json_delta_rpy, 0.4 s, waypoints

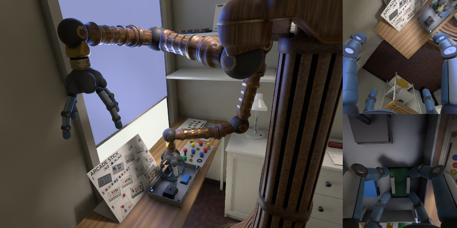R 486 49 881, 0 0 -100, 70 -71 0, 78, tips 0 -48 178, 45 -1 178, -1 50 178, -49 0 179. L 526 488 1449, 0 0 -100, 0 -100 0, 195, tips 0 110 179, 110 0 179, 0 -110 179, -110 0 179. Base. Camera -27 913 1722, 45 -80 -39, -88 -47 -7

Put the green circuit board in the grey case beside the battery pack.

{"right": {"position": {"x": 1.4, "y": -0.4, "z": 19.4}, "rotation": {"roll": 0.1, "pitch": 0.2, "yaw": -0.4}, "grip": 0.44, "thumb": {"thumb_x": 0.0, "thumb_y": -0.6, "thumb_z": 0.0}, "index": {"index_x": 6.6, "index_y": 1.0, "index_z": 1.0}, "middle": {"middle_x": 2.7, "middle_y": 5.5, "middle_z": 1.2}, "ring": {"ring_x": 0.1, "ring_y": 0.5, "ring_z": 0.0}}, "left": {"position": {"x": 0.5, "y": -0.5, "z": 0.0}, "rotation": {"roll": 0.1, "pitch": 0.0, "yaw": 0.0}}, "base": {"forward": 0.4, "left": -0.4, "turn_left": 0.0}}
